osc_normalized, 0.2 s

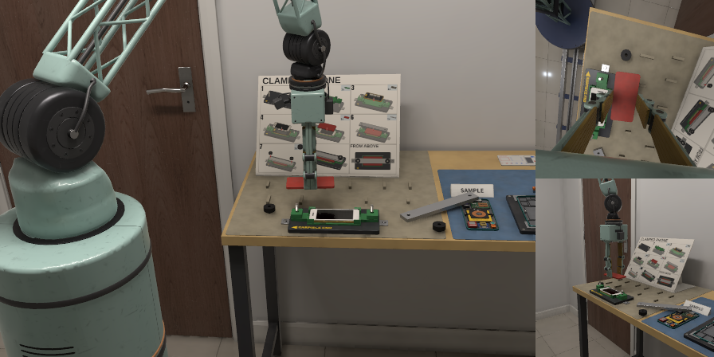R 574 -389 101, 1 1 -100, 100 7 2, 57. Base. Camera -931 -530 801, 89 15 -42, 14 -99 -6

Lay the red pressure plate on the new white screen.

[-0.223, -0.201, -0.025, 0.002, 0.001, -0.059, 0.46, 0.000, 0.000, 0.000]
